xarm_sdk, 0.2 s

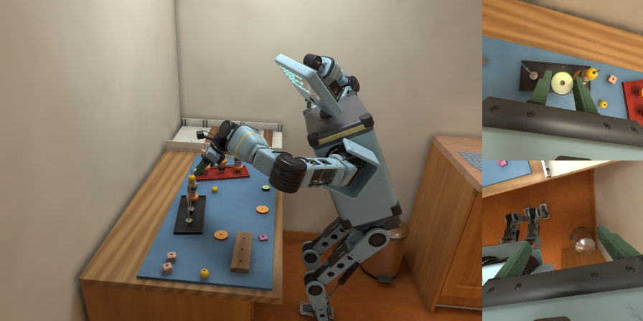R 157 -396 1195, 0 0 -100, 1 -100 0, 110. L 605 251 1103, 60 0 -80, -1 -100 0, 36. Base. Camera 338 1461 1761, 8 -89 -45, -99 -10 2
right.set_servo_cartesian([157.2, -395.8, 1195.1, 179.9, -0.1, 0.3])
right.set_gripper_position(850)
left.set_servo_cartesian([605.1, 251.5, 1102.8, -180.0, -37.2, -0.4])
left.set_gripper_position(280)
base.move(0.0, 0.0, 0.0)

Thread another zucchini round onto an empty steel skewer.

right.set_servo_cartesian([157.4, -395.8, 1195.1, 179.9, -0.1, 0.3])
left.set_servo_cartesian([624.2, 250.7, 1096.8, -180.0, -37.2, -0.4])
left.set_gripper_position(259)
base.move(-0.1, 0.0, 0.0)
